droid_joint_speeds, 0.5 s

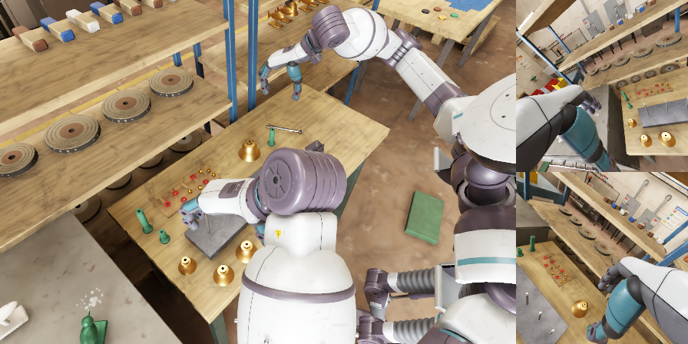R joints 112 64 -58 123 -110 95 -123, 651 -282 378, 0 0 -100, 100 -8 0, 78, tips 22 4 153, 33 101 155, 9 104 155. L joints 108 59 -38 126 77 -111 54, 582 275 460, 0 0 -100, -100 0 0, 119, tips 21 14 152, 30 -130 154, 6 -130 154. Torso joints 436. Base. Camera 445 544 992, 20 -61 -77, -94 -34 3

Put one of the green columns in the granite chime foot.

[-0.30, 0.14, -0.02, 0.00, -0.22, -0.22, 0.03, 0.61, 0.000, 0.035, 0.000, 0.000, -0.016, 0.000, 0.000, -0.023, 0.000, 0.00, 0.00, 0.00, 0.00, 0.00, 0.00, 0.00, 0.00, 0.000, 0.000, 0.000, 0.000, 0.000, 0.000, 0.000, 0.000, 0.000, 0.001, 0.000, 0.000, 0.000]
